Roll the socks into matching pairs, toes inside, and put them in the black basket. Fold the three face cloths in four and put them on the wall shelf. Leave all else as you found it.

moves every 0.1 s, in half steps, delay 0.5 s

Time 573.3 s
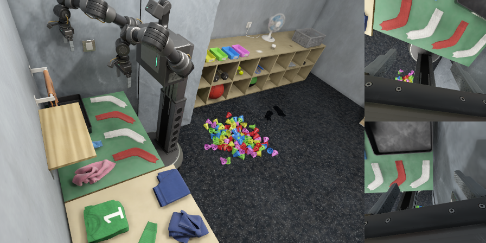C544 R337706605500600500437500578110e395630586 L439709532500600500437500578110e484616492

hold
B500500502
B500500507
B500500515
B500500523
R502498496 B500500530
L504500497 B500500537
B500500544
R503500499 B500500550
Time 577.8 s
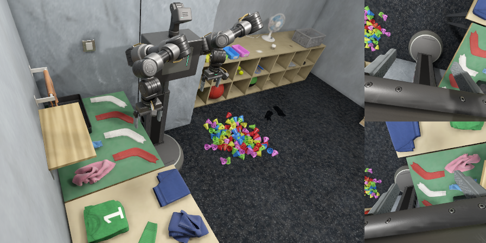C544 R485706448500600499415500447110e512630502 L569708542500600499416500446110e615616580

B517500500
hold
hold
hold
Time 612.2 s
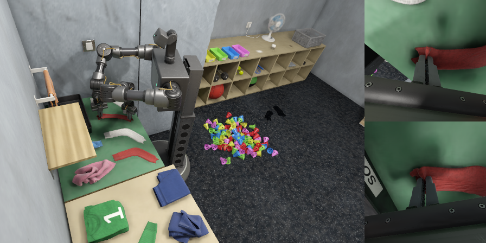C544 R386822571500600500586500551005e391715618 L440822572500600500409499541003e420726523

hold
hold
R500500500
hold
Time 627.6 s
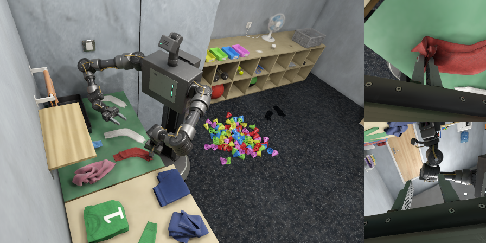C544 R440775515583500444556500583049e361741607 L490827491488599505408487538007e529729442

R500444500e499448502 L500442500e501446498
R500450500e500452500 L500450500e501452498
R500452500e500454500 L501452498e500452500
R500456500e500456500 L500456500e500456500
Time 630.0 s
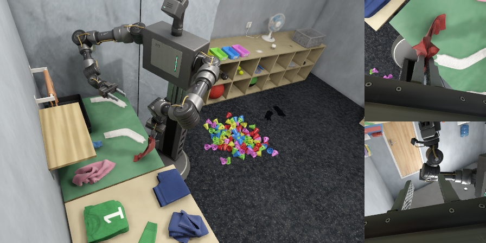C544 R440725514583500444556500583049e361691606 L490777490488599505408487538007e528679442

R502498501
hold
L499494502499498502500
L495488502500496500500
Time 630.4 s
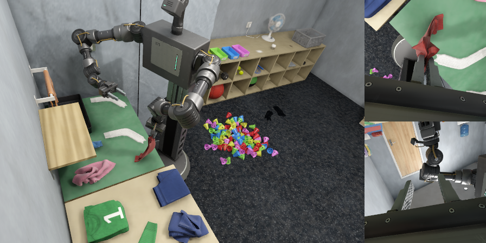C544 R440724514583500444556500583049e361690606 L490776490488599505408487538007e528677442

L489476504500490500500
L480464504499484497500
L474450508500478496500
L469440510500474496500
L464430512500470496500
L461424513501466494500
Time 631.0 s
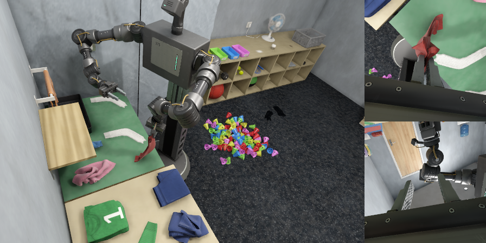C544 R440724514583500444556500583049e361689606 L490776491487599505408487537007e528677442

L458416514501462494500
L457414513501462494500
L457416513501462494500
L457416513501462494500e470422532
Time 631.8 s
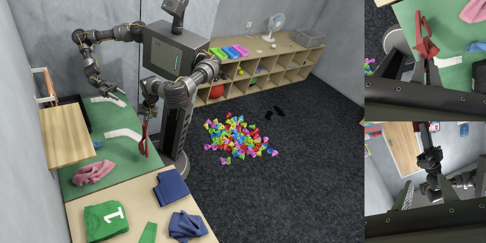C544 R440724514583500444556500583049e361689606 L478752494492600501400492502006e512654448

L479456508500480496500
L485470504501486498500
L492484503500482500500
L496492500500470500500
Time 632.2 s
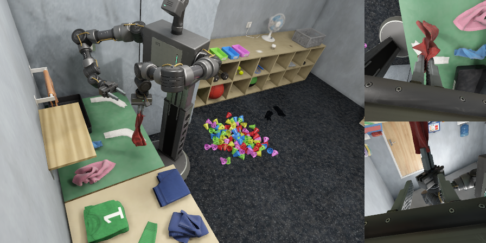C544 R440724514583500444556500583049e361689606 L469734497497600500403497475006e507640455

L500498500500456500500e499486506
L500500500500446500500e499476511
L500500500500438500500
L500500500500432500500
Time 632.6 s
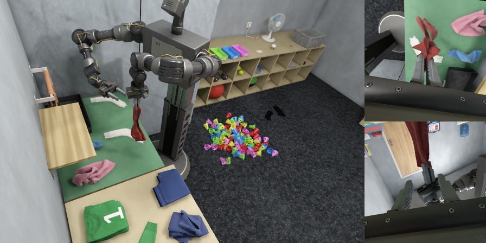C544 R440724515583500444556500583049e361689606 L464725499499600500408499461006e505633458

L502500501500428500500
L501500498500424500500
L500500500500418500500
L500500500500414500500e500508496
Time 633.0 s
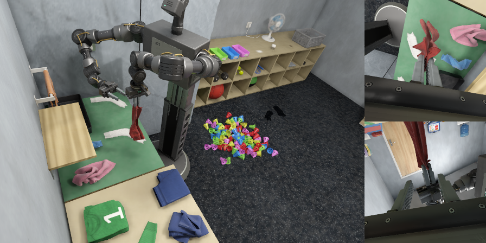C544 R440724514583500444556500583049e361689606 L463724499499600500421499438006e504631460

L502500501500410500500e500488504
L500498500500408500500e504476506
L500498500500408500500
L500500500502406501500
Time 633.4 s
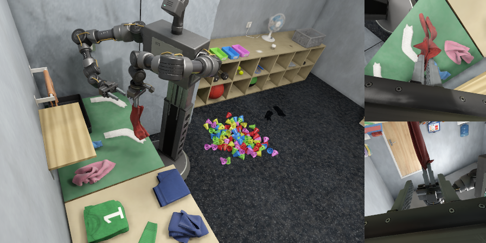C544 R440724515583500444556500583049e361689606 L463724499500600500453499412006e504632459

L502500501502404501500
L500500500500404500500
L500500500500404500500e498504499
L500500500500406500500e498486508
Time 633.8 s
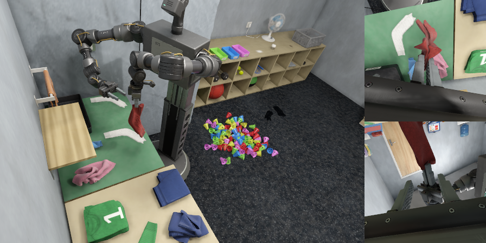C544 R440724514583500444556500583049e361689606 L463724499500600500519500402006e504630460

L502498501500408500500e501480507
L502498501500410500500
L500500500500412500500
L501502498500414500500
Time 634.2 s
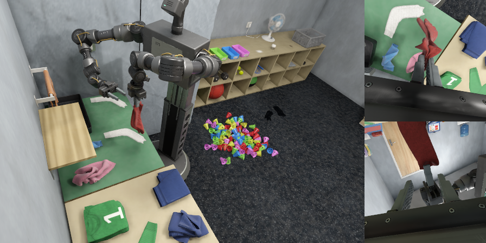C544 R440724514583500444556500583049e361689606 L463724499500600500575500434006e504632459

L501500498500420500500e501506498
L500500500500424500500
L499498502500428500500
L501498503500434500500e500488504
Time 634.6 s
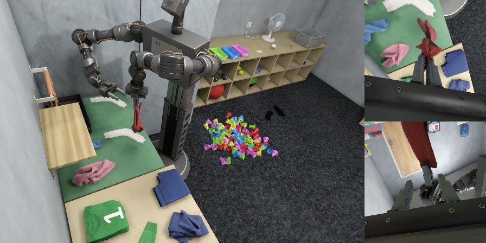C544 R440724515583500444556500583049e361689606 L463724499499600500600500490006e504630460

L500500500500440500500e501478507
L501500498500448500500
L500500500502462501500
L502500501500480500500
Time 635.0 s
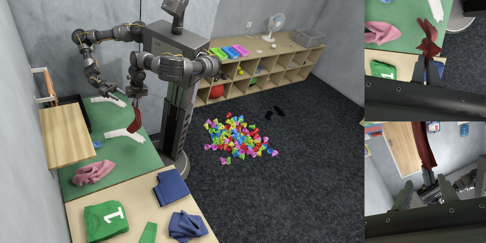C544 R440724514583500444556500583049e361689606 L463724499500600500589500545006e504632459

hold
L500500500
hold
hold
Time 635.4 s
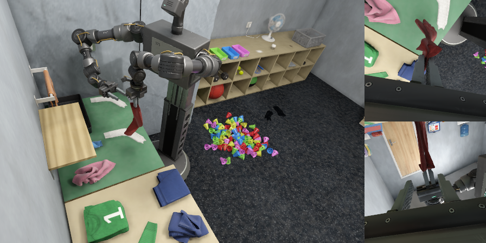C544 R440724515583500444556500583049e361689606 L463724499500600500563500578006e504630460

hold
hold
hold
hold
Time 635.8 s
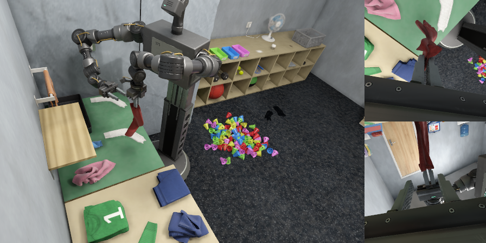C544 R440724514583500444556500583049e361689606 L463724499500600500556500583006e504631460

hold
hold
hold
hold
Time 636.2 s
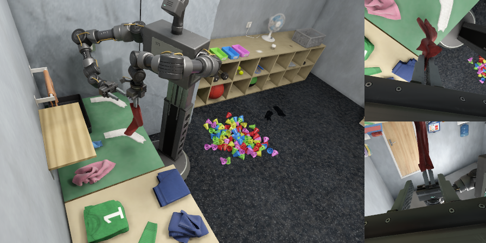C544 R440724514583500444556500583049e361689606 L463724499500600500556500583006e504631460

hold
hold
hold
hold
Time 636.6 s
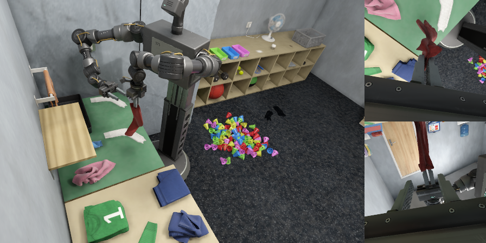C544 R440724514583500444556500583049e361689606 L463724499500600500556500583006e504631460

hold
hold
hold
hold
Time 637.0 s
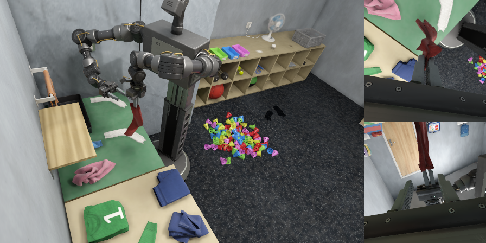C544 R440724514583500444556500583049e361689606 L463724499500600500556500583006e504631460

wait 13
R510500493496500494505
R521502488492500489510
R534504478488500483500
R542502471487500481505
R547502469487500481500
R547502469490500484500
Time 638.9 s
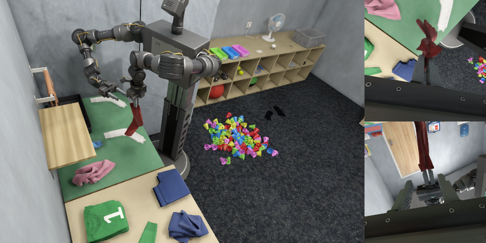C544 R440724514583500444556500583049e361689606 L463724499500600500556500583006e504631460

R544500472
R543496474497500496500
R538490476
R536490475
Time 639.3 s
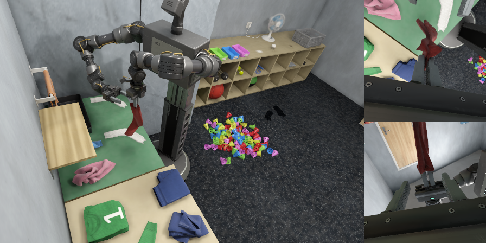C544 R447724510582486445556500583064e364698600 L463724499500600500556500583006e504631460

R527490480
R520492485
R511496494
R504498500
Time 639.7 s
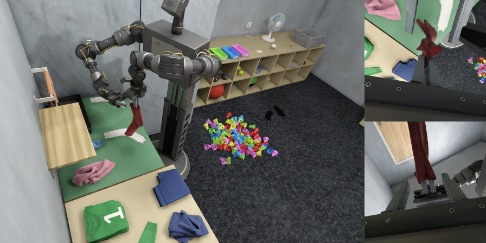C544 R456724504581479446556500583064e368706592 L463724499500600500556500583006e504631460

hold
hold
hold
hold
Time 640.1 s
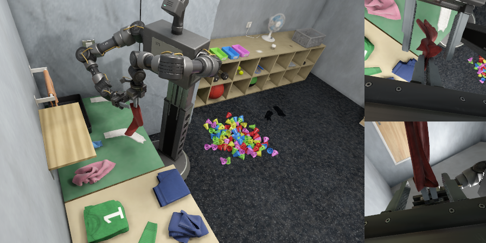C544 R461722500581479445556500583064e370708587 L463724499500600500556500583006e504631460

hold
hold
hold
hold
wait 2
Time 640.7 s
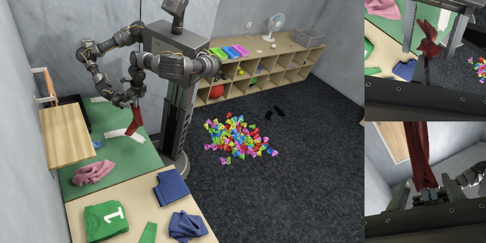C544 R461722501581479445556500583064e370708587 L463724499500600500556500583006e504631460

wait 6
R500500500500500500460
R500500500500500500460
R500500500500500500460
R500500500500500500460
R500500500500500500461
hold
hold
hold
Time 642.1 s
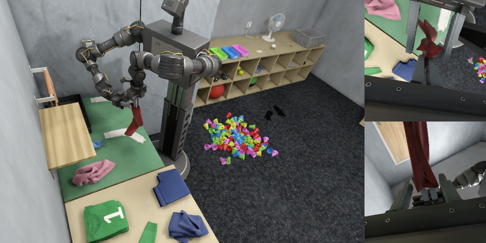C544 R461722501581479445556500583046e370708587 L463724499500600500556500583006e504631460

hold
hold
hold
hold
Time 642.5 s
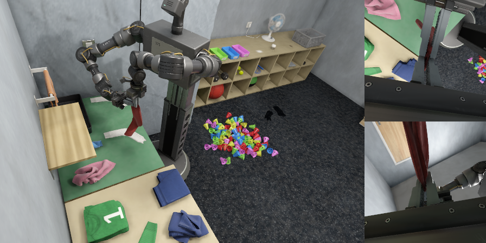C544 R461722501581479445556500583006e370708587 L463724499500600500556500583006e504631460

hold
hold
hold
hold
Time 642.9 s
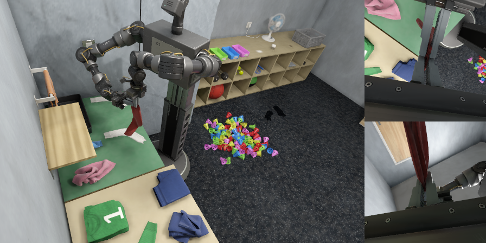C544 R461722501581479445556500583006e370708587 L463724499500600500556500583006e504631460

hold
hold
hold
hold
hold
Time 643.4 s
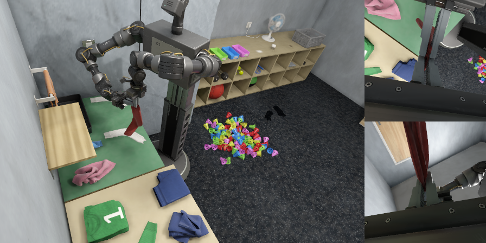C544 R461722501581479445556500583006e370708587 L463724499500600500556500583006e504631460

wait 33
L500500500500500500515
hold
hold
hold
hold
hold
L503498499502500501505
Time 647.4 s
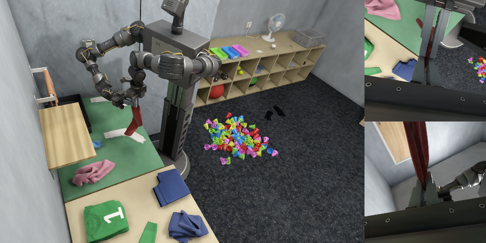C544 R461722501581479445556500583006e370708587 L463724499500600500556500583006e504631460

L506492496501500503500
L512484493502500505503
L519478487505500509500
L525478483508500511505
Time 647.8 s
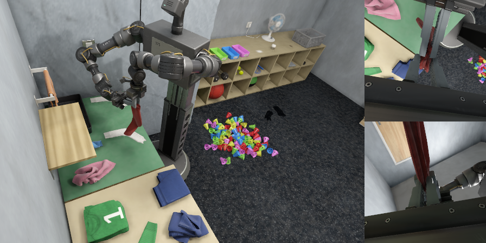C544 R461722501581479445556500583006e370708587 L463724499500600500556500583021e504631460

R503500499 L530486479509500513500
L532498478510500516505
L535510477514500518500e585524449
L536516475515500520505
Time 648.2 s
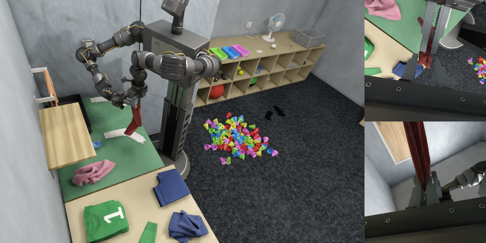C544 R461722501581479445556500583006e370708587 L465722498498600501556501583029e506630459

L539522472516500523500
L543526469517500525505
L543530469519500526500
L540534470520500527506
